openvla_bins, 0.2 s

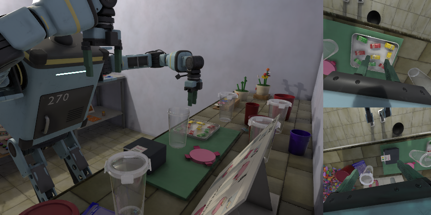R -175 -114 648, -2 96 29, 50 -24 83, 110. L 161 -25 1107, -2 96 29, 56 -23 80, 40. Base. Camera 450, 2 -96 -29

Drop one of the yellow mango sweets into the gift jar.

128 128 128 128 128 128 255 151 148 151 128 129 128 93 128 128 128
